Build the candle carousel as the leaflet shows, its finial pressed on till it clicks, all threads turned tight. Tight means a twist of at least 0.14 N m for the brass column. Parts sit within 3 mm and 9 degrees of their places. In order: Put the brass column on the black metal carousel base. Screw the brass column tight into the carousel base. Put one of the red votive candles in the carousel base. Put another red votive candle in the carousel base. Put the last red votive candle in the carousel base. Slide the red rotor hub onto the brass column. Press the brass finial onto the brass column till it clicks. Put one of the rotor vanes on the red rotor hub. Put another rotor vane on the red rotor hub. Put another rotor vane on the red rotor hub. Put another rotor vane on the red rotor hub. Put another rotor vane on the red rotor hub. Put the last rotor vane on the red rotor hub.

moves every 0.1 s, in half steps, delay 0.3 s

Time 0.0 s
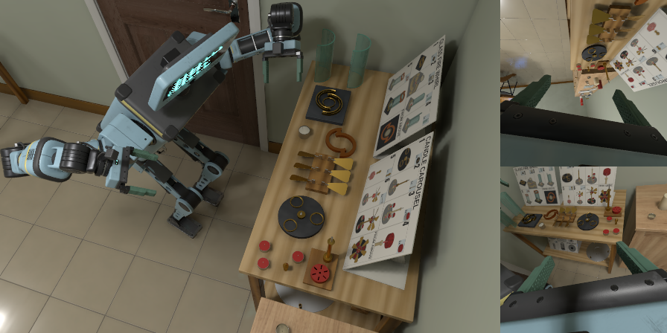C556 R416747410583555507508501400110e305750431 L510752503497566425589469468110e518775593

hold
R500494500 L500494500
R498482502e500498484 L498482502e500490490
R498466502e497490475 L498464502e499478487
R498454502e500478473 L498452500e497466485
R498450500500500500500e503470478 L500450500e497462485
R500454500e502470482 L500454500e496462491
R502458500e501470484 L500458500e495464495
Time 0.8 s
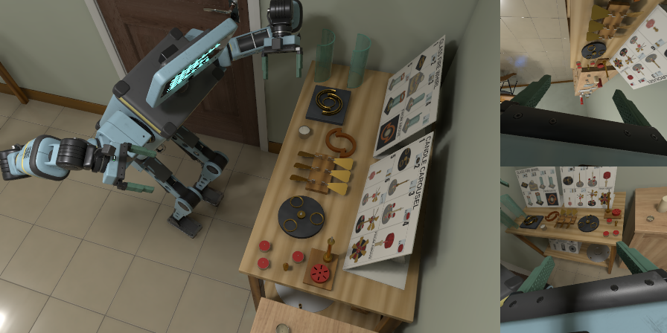C556 R415741410583555507508501400110e305749428 L509746503497566425589469468110e518772591

R502462500e501468486 L500462500e495466497
R500460500e501468486 L500460500e495464497
R500458498e503468486 L500460498e495462495
R502460498e506472483 L502462498e497466495
R502472498e504478482 L502474498e497474497
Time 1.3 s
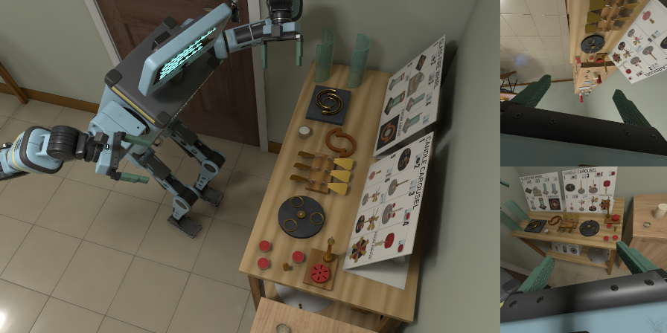C556 R415729410583555507508501400110e306741423 L509734503497566425589469468110e517762589

R502486498e501490484 L502488498e498486502
Re502500490 Le500496502
R502502500
hold
hold
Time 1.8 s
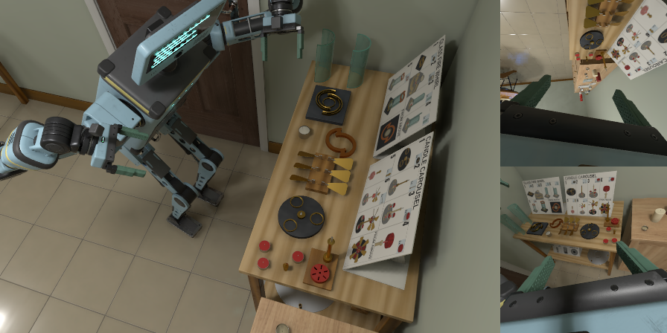C556 R416722410583555507508501400110e307734419 L509727503497566425589469468110e516754588

hold
B501498501
B504494502
B507489504
L501500496 B510484506
B512480508
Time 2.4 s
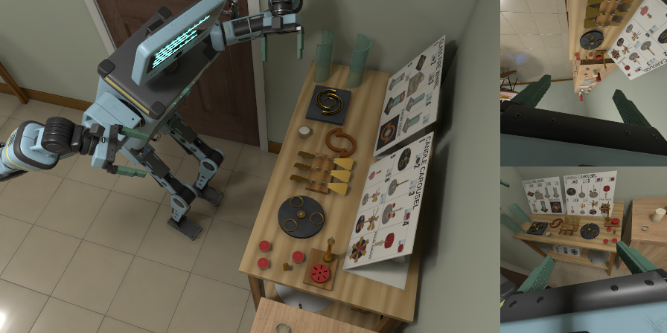C556 R416722410583555507508501400110e307735418 L509727503497566425590469468110e516754588

R498500498 B515476509
B517472510
B519469511
B521467512
B523465513
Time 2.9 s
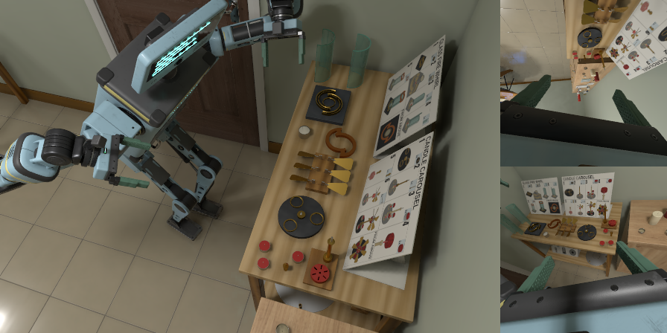C556 R419722400583555509510501401110e310735406 L510727495498566425590469470110e515754580

B523464514
B523463515
B523463514
B523463514
B522465513
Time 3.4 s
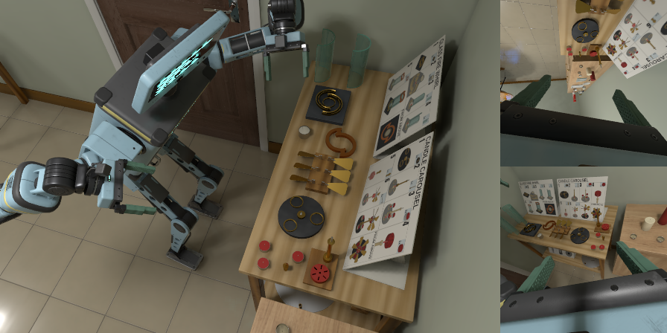C556 R426722380582555513515501401110e317735381 L513727480502566425592469475110e513754565

B521467512
B520469511
B518472511
B515476510
B512480508
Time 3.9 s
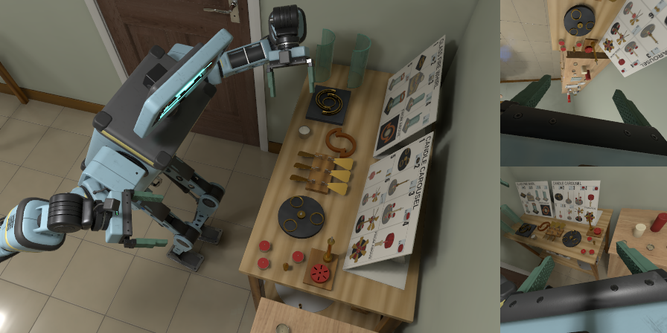C556 R434722360582555517520501402110e325735355 L516727463506566425593469479110e512754549

B509485505
B507489504
B504494502
hold
hold
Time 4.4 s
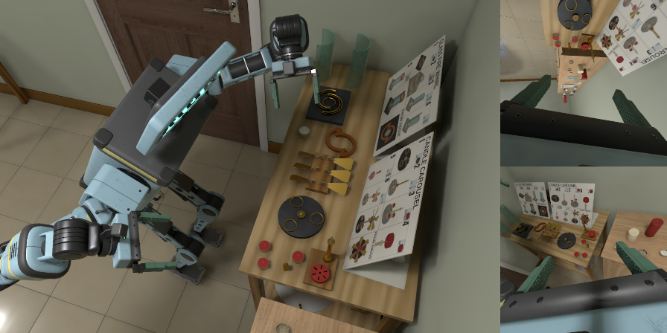C556 R440722347581555520523501403110e331735339 L518727453508566426593469482110e512754538

hold
hold
hold
R516512501 L524514503504488501497
R536526504500500500494 L552526507508472502490
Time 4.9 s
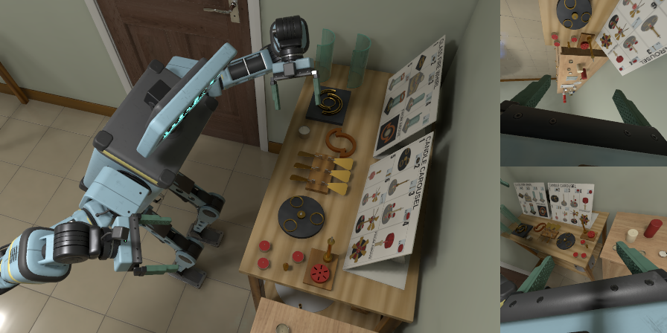C556 R440722346581555520524501403110e332735337 L518727452508566426593469483110e512754537

R561550511 L574520508513448505500
R578572517500500500493 L581506505519428508493
R586584521 L579498505520418513500e496428471
R587588523500498500492 L574496506519414514492e488410473
R585586525 L572500508517416516500e482408469
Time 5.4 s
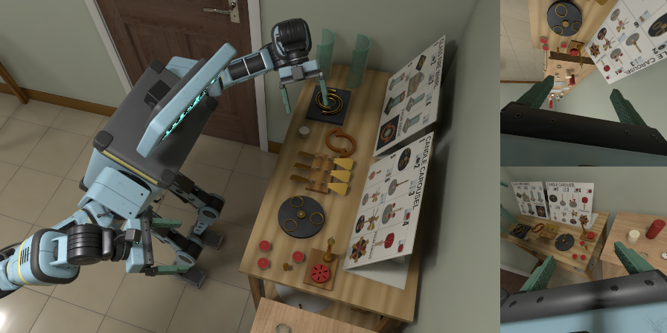C556 R448728347581555520523501403104e335733335 L528731453522571433596471501100e511753538

R581584524500498500492 L566504506515418518493e486426452
R579582523 L553522503510420519500e490444444
R579582523498500500492 L539536498508420520492e492460441
R581584524 L521552498504418521500e496474446
R584586527500500500492 L500562498501416523493e494478454
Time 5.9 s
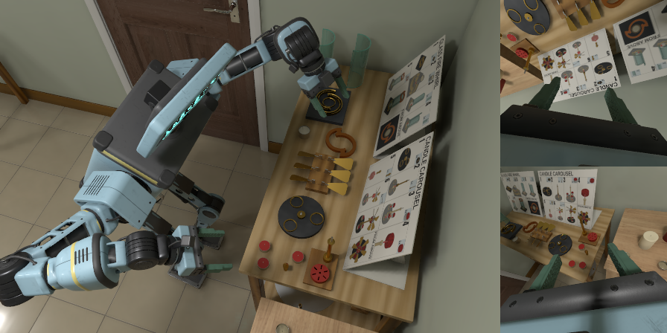C556 R472753353580556521525501403081e354722329 L549732455547585477570480569078e508730525

R586588529500498500500 L486566499497416522500e494482464
R584586529500498500500e667438559 L476562499494418519500e496488472
R578580525500498500493e643492527 L472558498492422519492e502502482
R576574519e616532495 L470552496488426518500e502502490
R574574518498500500492e599556477 L469552493486430515493e504506501
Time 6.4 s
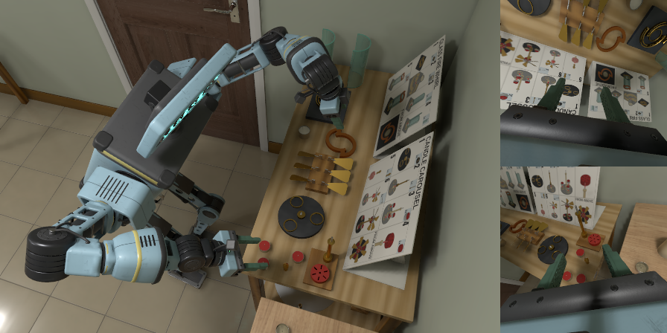C556 R494776360580557521525500403065e391700340 L551747454531594510506488599063e507724514

R577578521e594574472 L467554493485426513500e508516512
R585584525498500500496e594592472 L465562492481418512493e514526521
R585584525e588602474 L463566492479418512500
R581578522500500500500e573606477 L461564489480426508500
R564560518e551592483 L465556492487448505500
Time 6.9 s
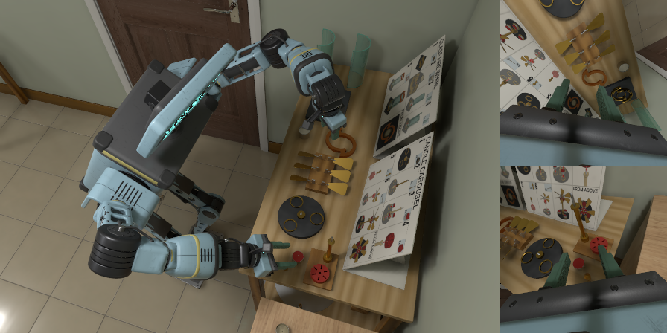C556 R512794365579557522526500403050e414710337 L543760453510599513448495585048e508726514

R543540511500500500500e531568488 L473544494491470502500
R523518505e514538493 L484524497496486501500
Re505514497
hold
hold
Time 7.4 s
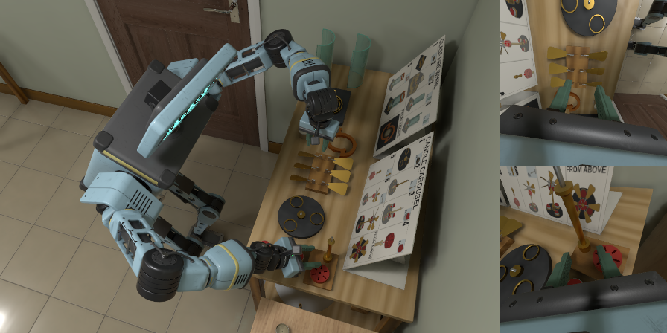C556 R530812371579558522526500403046e431734332 L535776451500600500411500545041e510733522

R523504507e511526498
R544508514e523552499 L500500500
R553512518e523568497
R551508517e521576496
R542506513e513572497
